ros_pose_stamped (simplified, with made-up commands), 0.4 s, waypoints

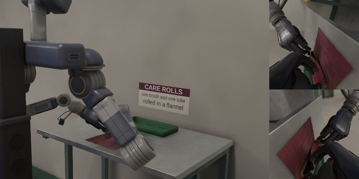R 420 -79 54, 71 0 -70, 3 100 3, 26, tips 15 26 124, 24 67 125, 6 67 125, -10 40 66, -21 39 59. L 421 60 54, 71 -1 -70, -2 100 -3, 26, tips 15 -27 124, 24 -68 125, 6 -68 126, -10 -40 66, -21 -39 60. Base. Camera -655 -1017 521, 77 62 -17, 63 -78 2
right_pose: {position: {x: 0.4200, y: -0.0788, z: 0.0544}, orientation: {x: 0.018, y: 0.923, z: 0.008, w: 0.385}}
right_gripper: {position: 0.0265}
right_thumb: {thumb_x: 0.0151, thumb_y: 0.0258, thumb_z: 0.1244}
right_index: {index_x: 0.0239, index_y: 0.0674, index_z: 0.1252}
right_middle: {middle_x: 0.0064, middle_y: 0.0671, middle_z: 0.1253}
right_ring: {ring_x: -0.0098, ring_y: 0.0400, ring_z: 0.0656}
right_little: {little_x: -0.0214, little_y: 0.0391, little_z: 0.0593}
left_pose: {position: {x: 0.4209, y: 0.0602, z: 0.0538}, orientation: {x: -0.013, y: 0.922, z: -0.010, w: 0.386}}
left_gripper: {position: 0.0260}
left_thumb: {thumb_x: 0.0149, thumb_y: -0.0266, thumb_z: 0.1245}
left_index: {index_x: 0.0235, index_y: -0.0676, index_z: 0.1252}
left_middle: {middle_x: 0.0061, middle_y: -0.0676, middle_z: 0.1256}
left_ring: {ring_x: -0.0101, ring_y: -0.0399, ring_z: 0.0664}
left_little: {little_x: -0.0210, little_y: -0.0391, little_z: 0.0597}
base: {forward: 0.0000, left: 0.0000, turn_left: 0.000}

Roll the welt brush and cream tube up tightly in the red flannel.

right_pose: {position: {x: 0.3812, y: -0.0802, z: 0.0551}, orientation: {x: 0.018, y: 0.984, z: 0.006, w: 0.177}}
right_gripper: {position: 0.0261}
right_thumb: {thumb_x: 0.0152, thumb_y: 0.0261, thumb_z: 0.1242}
right_index: {index_x: 0.0241, index_y: 0.0672, index_z: 0.1252}
right_middle: {middle_x: 0.0064, middle_y: 0.0672, middle_z: 0.1253}
right_ring: {ring_x: -0.0098, ring_y: 0.0400, ring_z: 0.0657}
right_little: {little_x: -0.0208, little_y: 0.0394, little_z: 0.0591}
left_pose: {position: {x: 0.3819, y: 0.0614, z: 0.0541}, orientation: {x: -0.014, y: 0.984, z: -0.007, w: 0.176}}
left_gripper: {position: 0.0267}
left_thumb: {thumb_x: 0.0148, thumb_y: -0.0266, thumb_z: 0.1244}
left_index: {index_x: 0.0234, index_y: -0.0674, index_z: 0.1253}
left_middle: {middle_x: 0.0061, middle_y: -0.0674, middle_z: 0.1255}
left_ring: {ring_x: -0.0102, ring_y: -0.0399, ring_z: 0.0663}
left_little: {little_x: -0.0211, little_y: -0.0393, little_z: 0.0594}
base: {forward: -0.0002, left: 0.0000, turn_left: 0.000}
